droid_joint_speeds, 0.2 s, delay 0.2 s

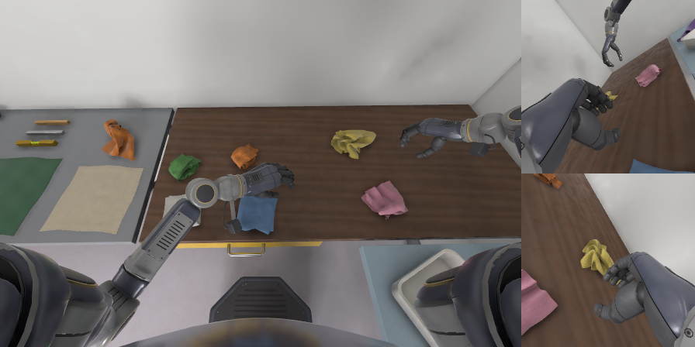R joints 71 73 -81 50 112 -68 -72, 532 -484 942, 7 6 -100, 75 65 10, 41, tips 15 19 125, 21 75 126, 4 75 125, -12 75 121, -28 77 109. L joints 70 19 -102 104 67 -43 -51, 396 -65 921, 21 -52 -83, -31 77 -56, 36, tips 15 -22 124, 21 -72 125, 4 -72 125, -12 -73 122, -28 -74 109. Torso joints 622. Base. Head 0 57. Camera 102 -2 1470, 54 0 -84, 0 -100 0

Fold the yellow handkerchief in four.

[-0.13, -0.03, -0.08, 0.06, -0.14, 0.13, 0.20, 0.63, 0.000, 0.000, 0.000, 0.000, 0.000, 0.000, 0.000, 0.000, 0.000, 0.000, 0.000, 0.000, 0.000, 0.000, 0.000, 0.00, 0.00, 0.00, 0.00, 0.00, 0.00, 0.00, 0.63, 0.000, 0.000, 0.000, 0.000, 0.000, 0.000, 0.000, 0.000, 0.000, 0.000, 0.000, 0.000, 0.000, 0.000, 0.000, 0.000, 0.000, 0.000, 0.00, 0.00, 0.00]
